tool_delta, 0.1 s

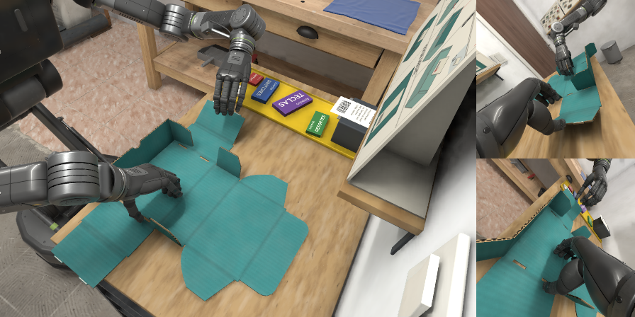R -144 593 353, 16 98 -9, 56 -1 83, 67, tips 15 6 124, 21 87 125, 4 88 125, -12 89 122, -27 89 109. L -4 533 605, -9 91 -41, 22 42 88, 41, tips 13 -16 124, 21 -71 125, 4 -72 125, -12 -72 122, -28 -74 109. Base. Camera 611, 5 77 63, 100 -7 0

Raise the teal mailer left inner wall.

R504498518502501500485t504508500i501495501m500500500r500500500l500502500 L510470503501501500487t506487499i500500500m500500500l500500500 B500500500
